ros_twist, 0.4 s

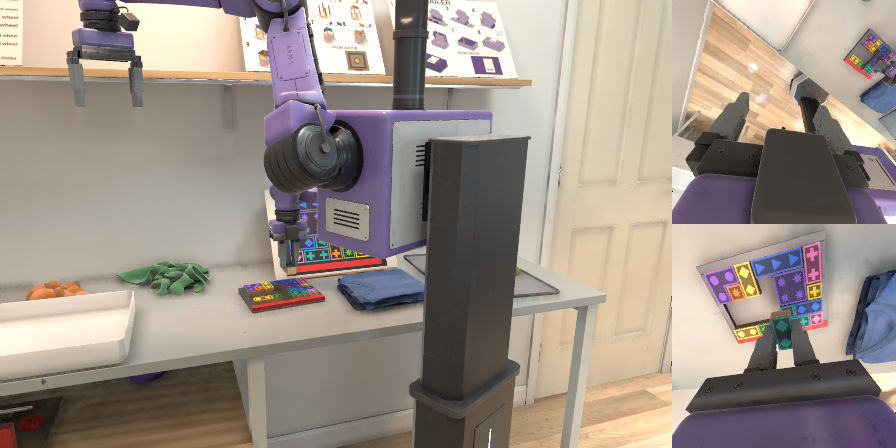R 477 -40 108, -1 -1 -100, -37 -93 1, 24. L 443 408 539, 0 0 -100, 0 -100 0, 94. Base. Camera -539 753 526, 70 -67 -23, -69 -72 0

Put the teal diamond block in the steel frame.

right_twist: {linear: {x: 0.066, y: 0.131, z: -0.058}, angular: {x: 0.00, y: 0.00, z: 0.06}}
right_gripper: {position: 0.018}
left_twist: {linear: {x: 0.000, y: 0.000, z: 0.000}, angular: {x: 0.00, y: 0.00, z: 0.00}}
left_gripper: {position: 0.094}
cmd_vel: {linear: {x: 0.000, y: 0.000}, angular: {z: 0.000}}
